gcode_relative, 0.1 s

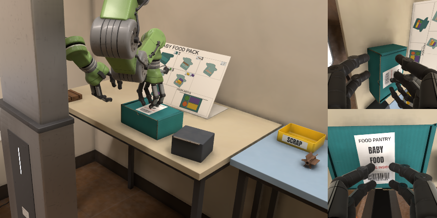R 365 -13 913, 1 0 -100, 1 -100 0, 24, tips 19 -20 146, 18 20 147, -18 20 146, -18 -20 146. L 263 108 950, 64 0 -77, 77 0 64, 46, tips 18 31 147, 18 -31 147, -18 -31 147, -18 31 146. Base. Camera -574 -964 1427, 68 63 -37, 70 -72 5

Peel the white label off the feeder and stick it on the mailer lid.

T1 G91 G1 X6.4 Y-18.6 Z7.9 A0.0 B0.0 C0.0 S24.3
T2 G91 G1 X-0.3 Y0.2 Z0.1 A0.0 B0.0 C0.0 S46.4
